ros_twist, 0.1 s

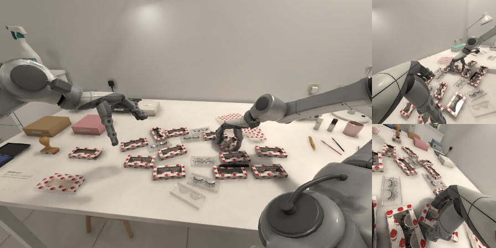R 424 -533 768, -1 11 -99, 99 11 0, 65, tips 12 11 134, 25 91 135, 6 93 135, -11 92 131. L 530 -175 947, -35 -32 -88, -46 88 -14, 104, tips 9 10 133, 25 -113 135, 6 -113 135, -11 -113 131. Camera 124 -59 1190, 67 -54 -51, -63 -78 0

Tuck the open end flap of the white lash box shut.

right_twist: {linear: {x: -0.006, y: -0.001, z: 0.116}, angular: {x: 0.00, y: 0.00, z: 0.00}}
right_gripper: {position: 0.065}
right_thumb: {thumb_x: 0.000, thumb_y: 0.000, thumb_z: 0.000}
right_index: {index_x: 0.000, index_y: 0.000, index_z: 0.000}
right_middle: {middle_x: 0.000, middle_y: 0.000, middle_z: 0.000}
right_ring: {ring_x: 0.000, ring_y: 0.000, ring_z: 0.000}
left_twist: {linear: {x: 0.000, y: 0.000, z: 0.000}, angular: {x: 0.00, y: 0.00, z: 0.00}}
left_gripper: {position: 0.104}
left_thumb: {thumb_x: 0.000, thumb_y: 0.000, thumb_z: 0.000}
left_index: {index_x: 0.000, index_y: 0.000, index_z: 0.000}
left_middle: {middle_x: 0.000, middle_y: 0.000, middle_z: 0.000}
left_ring: {ring_x: 0.000, ring_y: 0.000, ring_z: 0.000}
